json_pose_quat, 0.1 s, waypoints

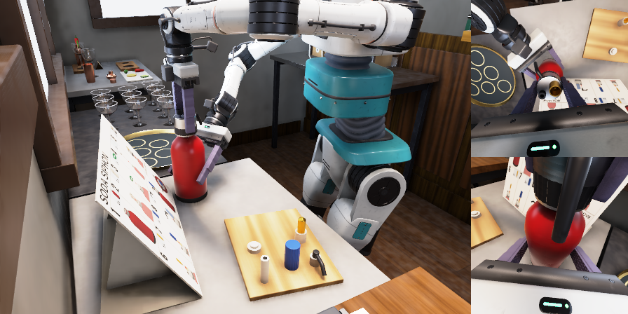R 526 106 816, 51 63 -59, 77 -63 0, 93. L 517 95 965, 0 0 -100, -35 94 0, 59. Base. Camera 487 972 1295, -11 -89 -45, -99 13 -2
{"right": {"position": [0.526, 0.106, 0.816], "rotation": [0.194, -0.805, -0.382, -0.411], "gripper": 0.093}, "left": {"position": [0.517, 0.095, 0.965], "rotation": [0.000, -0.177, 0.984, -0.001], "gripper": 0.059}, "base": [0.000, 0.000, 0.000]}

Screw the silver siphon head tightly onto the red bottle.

{"right": {"position": [0.526, 0.105, 0.816], "rotation": [0.194, -0.808, -0.381, -0.407], "gripper": 0.083}, "left": {"position": [0.516, 0.095, 0.965], "rotation": [0.000, 0.057, 0.998, -0.001], "gripper": 0.049}}
